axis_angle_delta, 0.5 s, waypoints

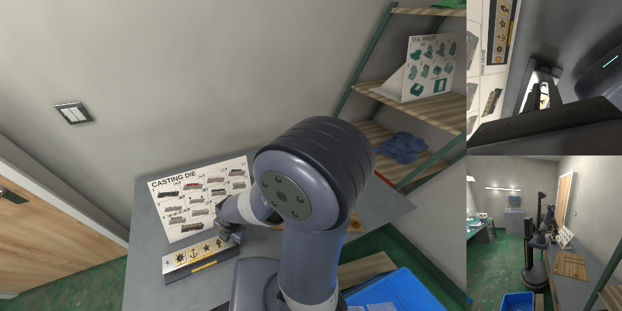R 223 212 102, -2 1 -100, -40 -92 0, 18. Base. Head 9 45. Camera 21 167 765, 70 11 -71, 16 -99 0

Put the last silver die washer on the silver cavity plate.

position: 0.0 0.0 -1.4; gripper: 1.5
base: 0.0 0.0 0.0
